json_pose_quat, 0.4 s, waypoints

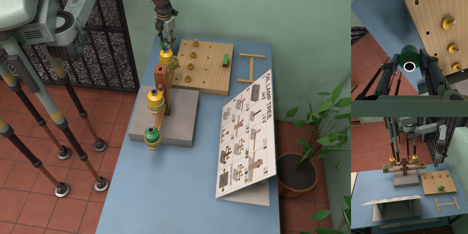R 637 123 124, 0 1 -100, 65 -76 0, 47. Base. Camera 518 -952 1033, 8 57 -82, 98 -18 -4
{"arm": {"position": [0.637, 0.123, 0.124], "rotation": [0.003, -0.938, -0.346, -0.001], "gripper": 0.047}, "base": [0.000, 0.000, 0.000]}

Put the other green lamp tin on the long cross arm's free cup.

{"arm": {"position": [0.647, 0.007, 0.234], "rotation": [0.008, -0.938, -0.346, -0.004], "gripper": 0.045}}
